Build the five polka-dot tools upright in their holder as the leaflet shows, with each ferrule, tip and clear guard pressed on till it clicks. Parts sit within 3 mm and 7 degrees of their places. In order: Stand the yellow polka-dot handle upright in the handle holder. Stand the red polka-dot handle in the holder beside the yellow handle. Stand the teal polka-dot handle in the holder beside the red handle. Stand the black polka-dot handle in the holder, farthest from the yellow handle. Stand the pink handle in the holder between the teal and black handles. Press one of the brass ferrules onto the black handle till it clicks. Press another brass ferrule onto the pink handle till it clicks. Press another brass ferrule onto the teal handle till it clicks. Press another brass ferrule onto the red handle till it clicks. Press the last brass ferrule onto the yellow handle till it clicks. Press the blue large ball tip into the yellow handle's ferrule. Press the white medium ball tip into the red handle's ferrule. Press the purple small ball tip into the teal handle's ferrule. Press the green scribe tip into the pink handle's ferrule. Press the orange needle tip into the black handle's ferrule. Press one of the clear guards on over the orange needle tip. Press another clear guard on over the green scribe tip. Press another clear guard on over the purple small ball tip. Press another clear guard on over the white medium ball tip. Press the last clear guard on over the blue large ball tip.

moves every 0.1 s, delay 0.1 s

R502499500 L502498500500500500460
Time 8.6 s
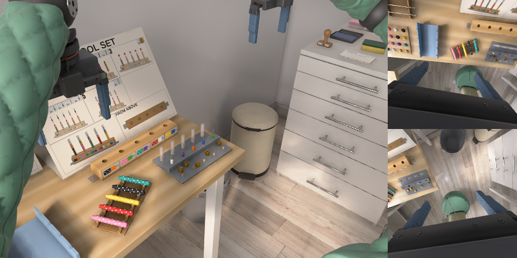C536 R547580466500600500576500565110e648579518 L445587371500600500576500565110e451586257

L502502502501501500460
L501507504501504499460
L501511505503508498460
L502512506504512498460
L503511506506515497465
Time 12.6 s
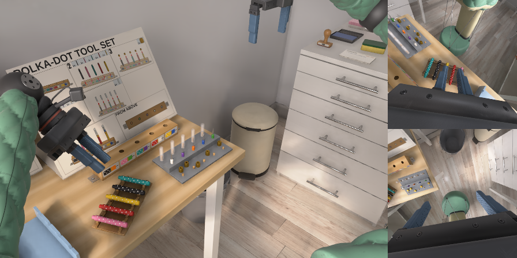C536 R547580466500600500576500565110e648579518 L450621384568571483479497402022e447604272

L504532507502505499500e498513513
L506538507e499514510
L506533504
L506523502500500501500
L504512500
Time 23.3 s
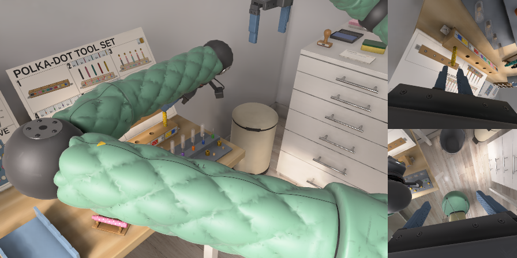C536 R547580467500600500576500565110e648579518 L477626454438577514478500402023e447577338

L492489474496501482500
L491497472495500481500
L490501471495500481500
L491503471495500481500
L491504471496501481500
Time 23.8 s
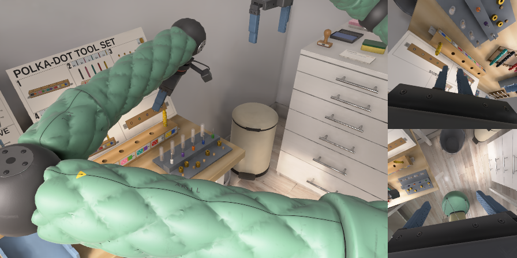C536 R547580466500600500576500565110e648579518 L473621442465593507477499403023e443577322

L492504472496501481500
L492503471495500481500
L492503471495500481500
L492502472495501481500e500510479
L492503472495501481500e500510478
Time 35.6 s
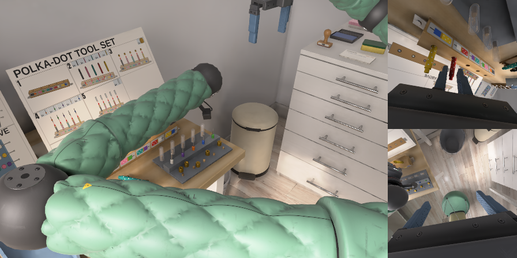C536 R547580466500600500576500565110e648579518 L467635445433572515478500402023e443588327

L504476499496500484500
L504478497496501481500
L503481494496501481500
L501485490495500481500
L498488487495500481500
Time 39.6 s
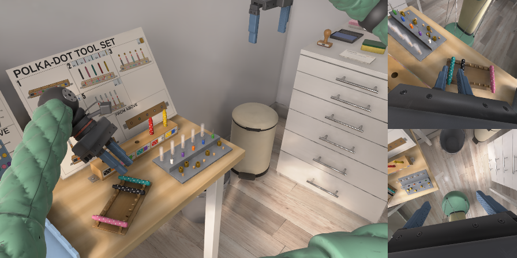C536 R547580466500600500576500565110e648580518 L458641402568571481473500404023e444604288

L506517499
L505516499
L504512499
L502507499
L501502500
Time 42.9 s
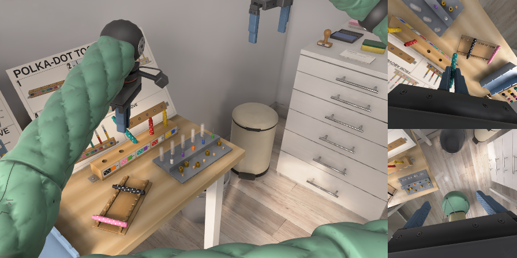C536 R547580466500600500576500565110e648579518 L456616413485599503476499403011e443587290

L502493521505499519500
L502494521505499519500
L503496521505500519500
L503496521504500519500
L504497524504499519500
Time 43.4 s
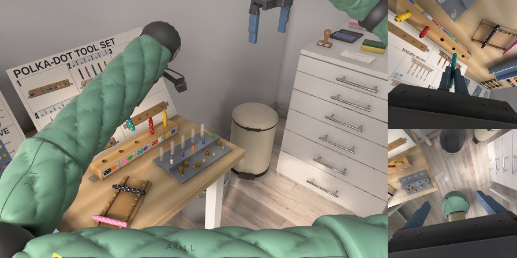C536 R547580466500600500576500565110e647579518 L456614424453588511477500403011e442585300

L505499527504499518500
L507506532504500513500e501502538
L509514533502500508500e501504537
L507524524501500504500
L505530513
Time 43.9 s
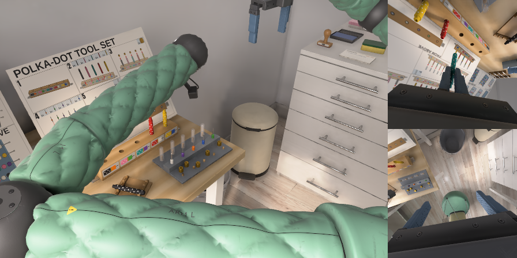C536 R547580466500600500576500565110e647579518 L459617439432572515478500402011e442585317

L502526504
L502518500
L502508499
hold
L501499500
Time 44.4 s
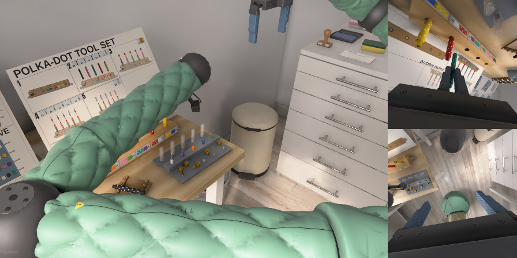C536 R547580466500600500576500565110e647579518 L460629442431571516478500402011e443590320

hold
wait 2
L500500493
L498502486
L497503482
L498504484
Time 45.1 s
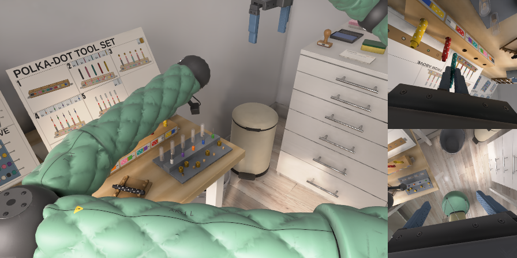C536 R547580467500600500576500565110e647579518 L459630440431571516478500402011e442591317

L499506490
L500507495
L501507498
L501508499
L501511500
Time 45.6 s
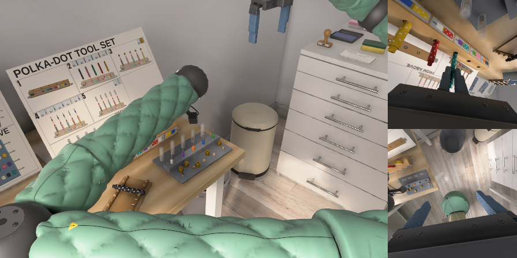C536 R547580466500600500576500565110e647579518 L458633435431571516478500402011e442593312

L501514500
L502513500
L502510500
L501505500
L501501500
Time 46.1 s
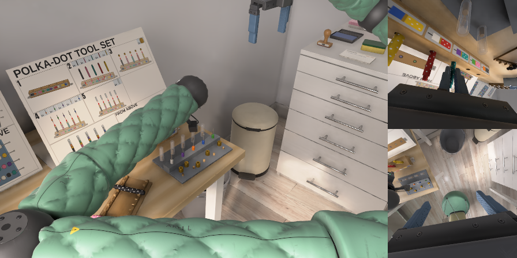C536 R547580466500600500576500565110e647579518 L458640435431571516478500402011e442596312

hold
hold
L501499500500500500514
L501499500500500500512
hold
hold
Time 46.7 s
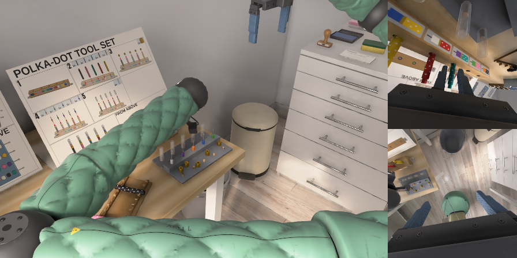C536 R547580466500600500576500565110e647579518 L458641435431571516478500402023e442596312

L502495499
L502489499
L502482500500500498500e500492503
L502477500499500495500
L502475500498500491500
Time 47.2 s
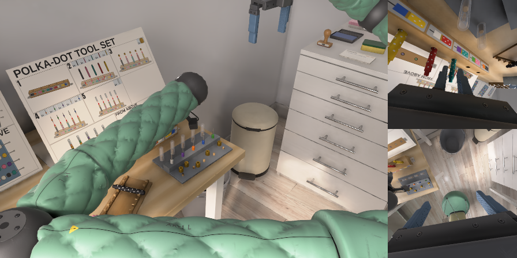C536 R547580466500600500576500565110e647579518 L458637435433572516478500402023e442594312

L503476499496500487500
L504479498496501484500
L505480498496501481500
L504483495495501480500
L502485491495500480500
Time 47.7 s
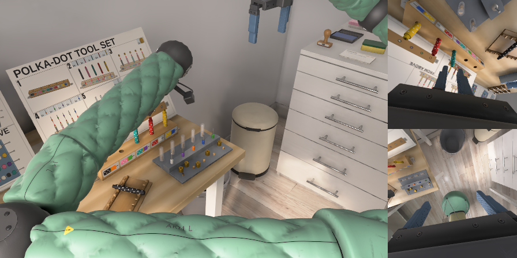C536 R547580466500600500576500565110e647579518 L460626434455589511477500403023e442590310

L501490488495500481500
L500493485495501481500
L499496483495501481500
L499499482496500481500
L500501483495500481500
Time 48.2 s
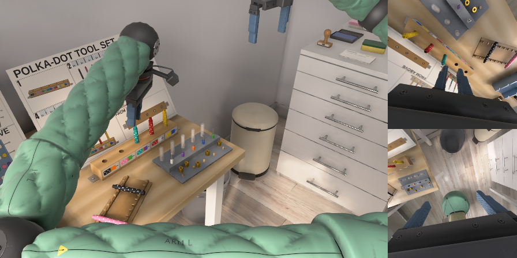C536 R547580466500600500576500565110e647579518 L459623427487599502475499403023e442590305

Re498504500 L499502483495500481500e500506493
L499501484495501481500
L499501483495501481500
L499502483495501481500
L499503483495500481500
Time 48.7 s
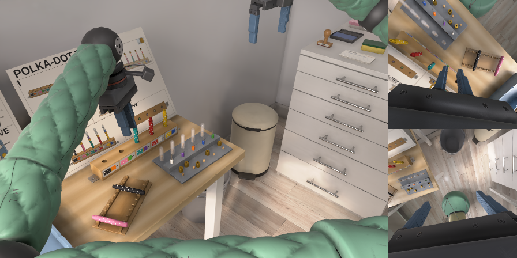C536 R547580466500600500576500565110e648579518 L458624418522597493474499403023e442593298

L499502483495500481500
L499501483495500480500
L499501483495501481500
L499502482496501481500
L497505479496501483500e501509495
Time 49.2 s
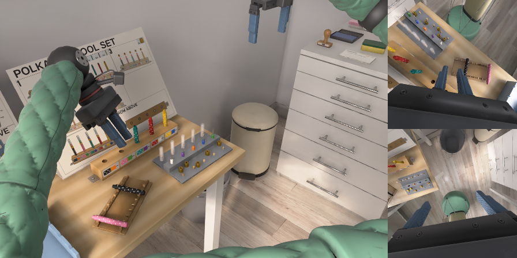C536 R547580466500600500576500565110e648579518 L457626409553583484473500404023e443599294

L495509475496500485500
L495516473497500489500
L497524474
L500526480
L503521490
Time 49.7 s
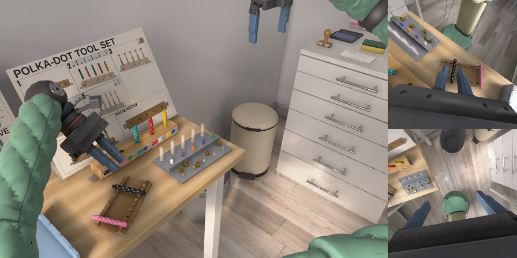C536 R547580466500600500576500565110e648579518 L454635397568571481473500404023e444603285

L503513497
L502504500
hold
hold
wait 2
L503504499
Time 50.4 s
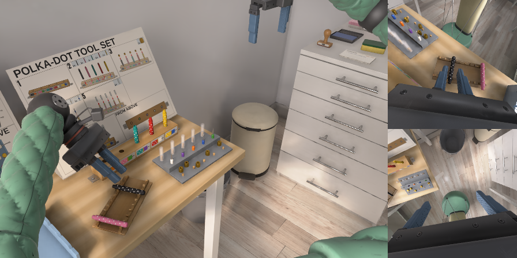C536 R547580466500600500576500565110e648580518 L454640395568571481473500404023e445605282

L505509498
L507514497e500504503
L507516497
L506515497
L504513498499500500500
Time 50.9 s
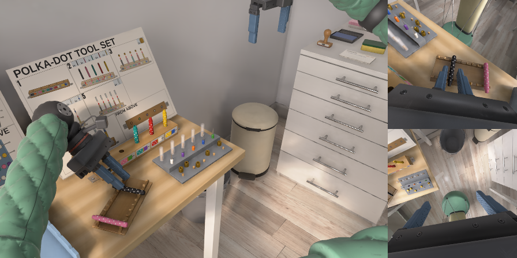C536 R547580466500600500576500565110e648579518 L456646394568571481472500404023e445606281

L502507500
L501503500500500500500
L501499500
hold
L501498500500500500477
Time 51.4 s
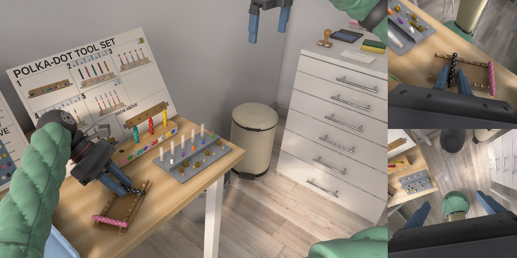C536 R547580466500600500576500565110e648579518 L457650394568571480472500404023e446608280

L501498500
hold
hold
L501497500
L501491500
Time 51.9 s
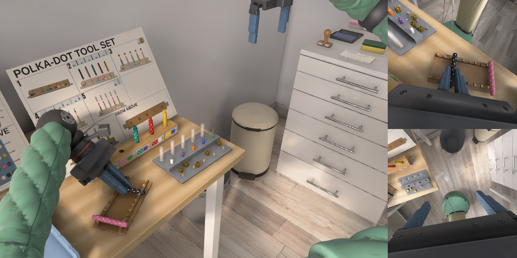C536 R547580466500600500576500565110e648579518 L457650394568570480472500404011e446608280

L501484500
L501480500500500501500
L501479500501500503500
L500477500502500507500
L499476500503500512500e499488499
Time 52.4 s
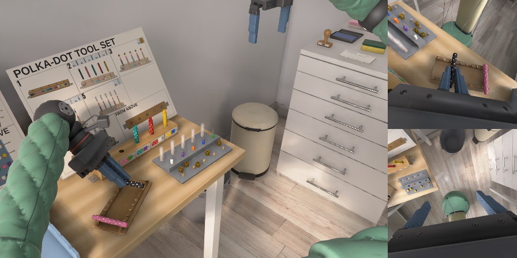C536 R547580466500600500576500565110e648579518 L457643394567572481472500404011e445606280

L498477500504499516500e499485498
L497481501504499518500
L497483502504499519500
L497483501505500519500
L497483501505500519500
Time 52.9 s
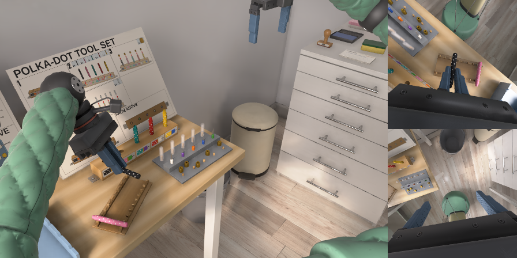C536 R547580466500600500576500565110e648580518 L455633394545588487474499404011e445599277

L496483501505499519500
L496483503504499519500
L496482504504500519500
L496483505505500519500
L495483506505499519500
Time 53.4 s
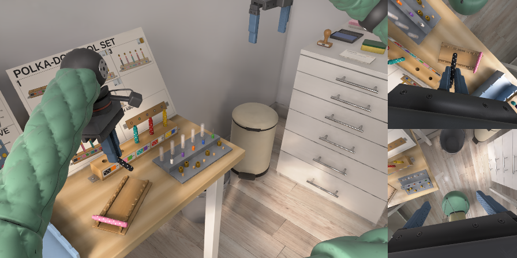C536 R547580466500600500576500565110e648580518 L453625396513599495475498403011e446594274

L495483508505499519500e498491506
L495483510504500519500
L494484512504500519500
L494487514505500519500
L493490515505499519500
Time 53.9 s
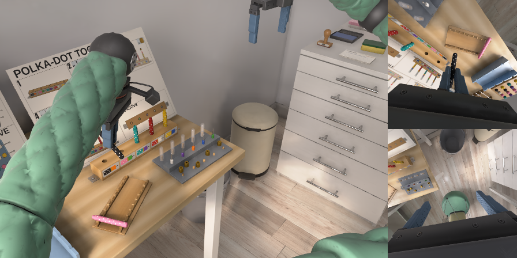C536 R547580466500600500576500565110e648580518 L449618400479598504476498403011e445590276

L493491515505499519500
L494492514504500517500
L496494513504500515500
L496496511503499513500
L496497511503499512500
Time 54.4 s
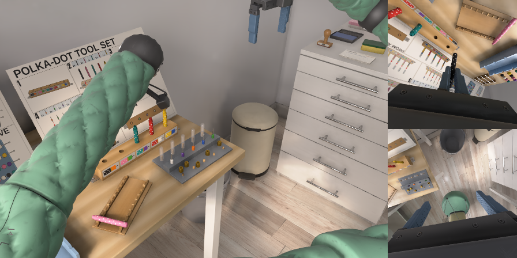C536 R547580466500600500576500565110e647580518 L446614408451586511477499403011e444589281

L496497514503500512500
L495499519503500513500
L494506524502500511500
L493515526502500508500
L496525520
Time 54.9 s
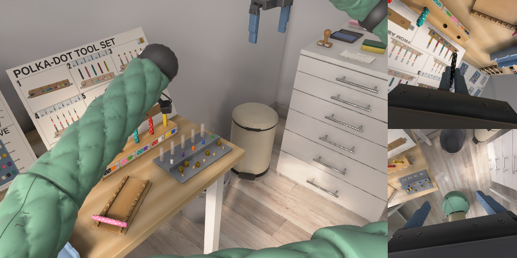C536 R547580466500600500576500565110e648580518 L442615416434573514478500402011e443591289

L498531510
L500526503e500509506
L501518500
L502507500
hold
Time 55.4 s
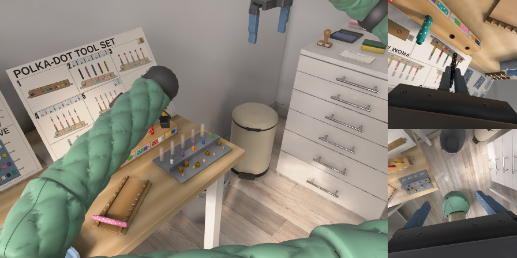C536 R547580466500600500576500565110e647579518 L441628422431571515478500402011e443595293

hold
hold
hold
L500500493
L499502486
L498503483
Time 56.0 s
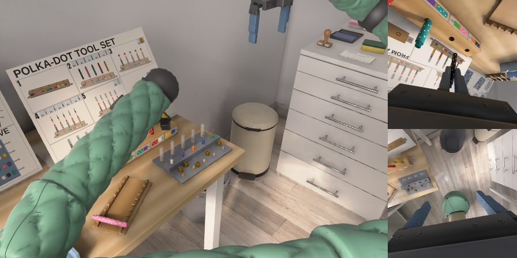C536 R547580466500600500576500565110e647580518 L441629421431571515478500402011e443596292

L498504484
L499506489
L500507494
L501508498
L501509499
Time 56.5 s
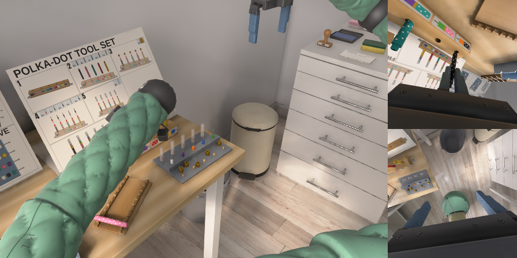C536 R547580466500600500576500565110e648580518 L439632415431571516478500402011e444597285

L501511500
L501513500
L501512500
L501510499
L501505500
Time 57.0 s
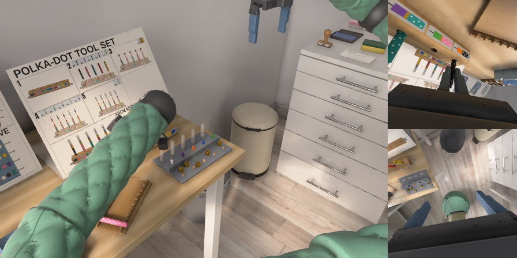C536 R547580466500600500576500565110e647580518 L439639415431571515478500402011e444599285

L502501500
hold
L501499500
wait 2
L501499500500500500514
L501499500500500500512
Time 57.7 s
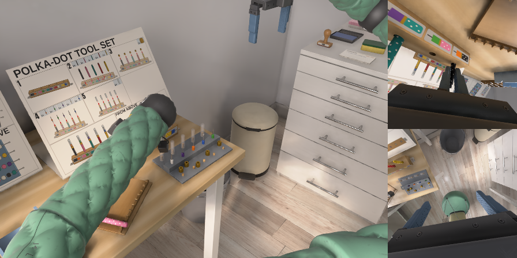C536 R547580466500600500576500565110e647580518 L439641415431571515478500402011e444600285

hold
hold
L501495500
L501489500
L502482500500500499500
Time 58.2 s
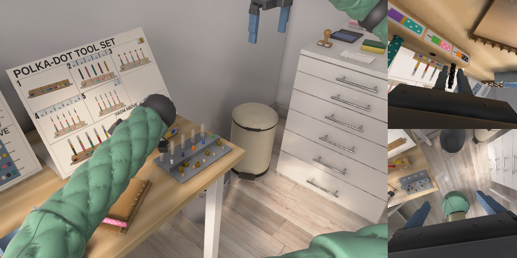C536 R547580466500600500576500565110e647580518 L439641415431571515478500402023e444600285

L502476499499500496500
L503474499498500492500
L503475499496500487500
Re498503500 L505477499496501483500e499488506
L505479497496501482500
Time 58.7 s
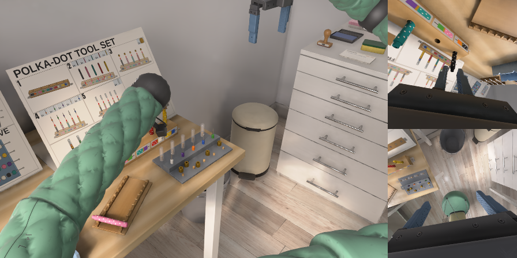C536 R547580466500600500576500565110e648580518 L440630414440579513478499402023e444596285

L505482492496501481500
L505487487495500481500
L504491483495500481500
L504494481495501481500
L504497480495501481500
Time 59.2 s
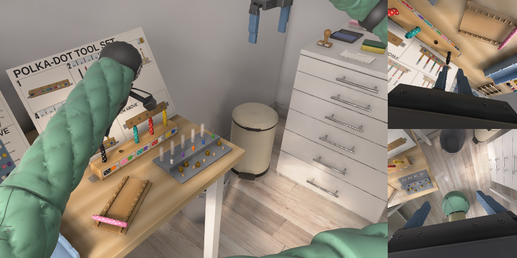C536 R547580466500600500576500565110e648579518 L442623410469595507477499403023e444592283

L504500479495501481500
L505502479495500481500
L504502480496500481500
L504503479495501481500
L504503479495501481500
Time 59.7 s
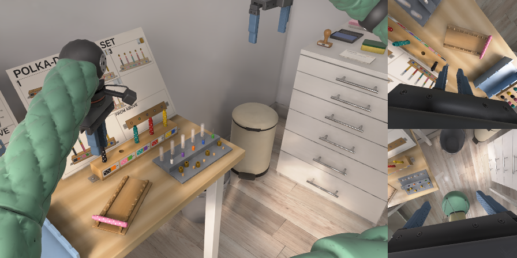C536 R547580466500600500576500565110e648579518 L443624399503600498475499403023e445593276

L505502480495501481500
L505501481496500482500
L504502479495500482500e501505497
L504503477495501481500e501503497
L504506475496501482500
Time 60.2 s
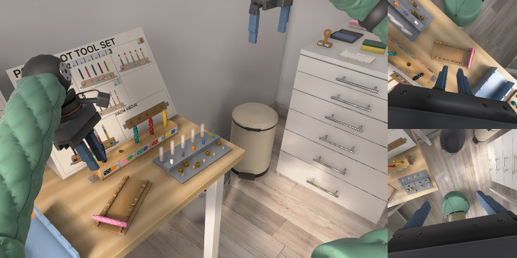C536 R547580466500600500576500565110e648579518 L445626388535593490474499404023e447595271

L504510471496501485500
L504516469497500490500
L505524472
L505526479
L506521489
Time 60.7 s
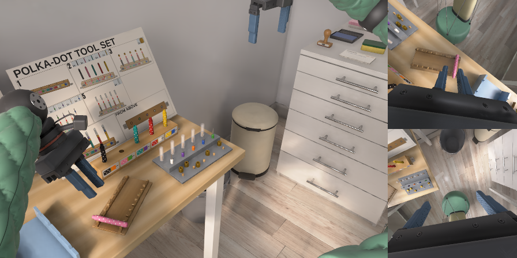C536 R547580466500600500576500565110e648579518 L446633374555582484473500404023e450598261

L504512496
hold
L502499500
hold
hold
